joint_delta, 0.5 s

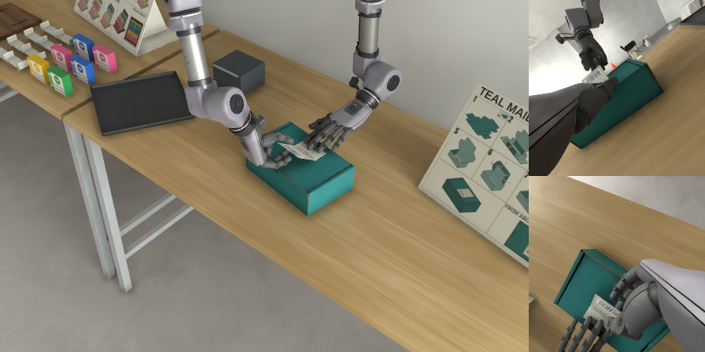R joints -61 2 87 -117 36 -155, -67 -61 938, -6 92 -38, 22 -36 -91, 20, tips 14 23 124, 22 65 125, 5 52 127, -11 40 66, -27 38 59. L joints -48 3 52 -77 56 5, -122 108 853, 7 -30 -95, -23 92 -31, 30, tips 56 -104 74, 30 -143 97, 5 -153 102, -20 -144 98, -44 -122 86. Torso joints 742. Base. Camera 963 -627 1915, -67 33 -67, 44 90 0

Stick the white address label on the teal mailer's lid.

R507513494513501500498t500500500i500500500m500497500r500500500l500500500 L498498506492480508486t500500500i500497494m500507508r500502501l500501499 B500500500
